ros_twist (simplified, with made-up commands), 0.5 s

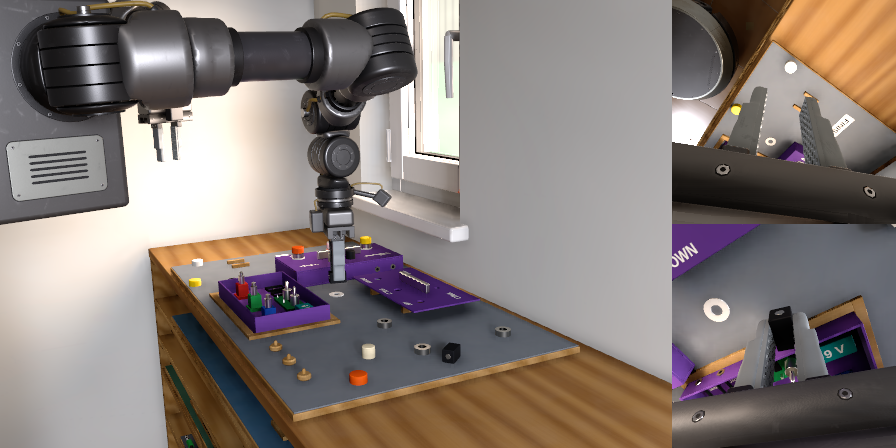R 521 -124 79, -1 0 -100, -49 -87 1, 17. L 450 375 263, 0 0 -100, 99 14 0, 30. Base. Camera -222 -1069 420, 61 77 -21, 78 -62 -4

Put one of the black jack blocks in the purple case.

right_twist: {linear: {x: -0.046, y: 0.258, z: -0.005}, angular: {x: 0.00, y: 0.00, z: 0.39}}
right_gripper: {position: 0.000}
left_twist: {linear: {x: 0.000, y: 0.000, z: 0.000}, angular: {x: 0.00, y: 0.00, z: 0.00}}
left_gripper: {position: 0.030}
cmd_vel: {linear: {x: 0.000, y: 0.000}, angular: {z: 0.000}}
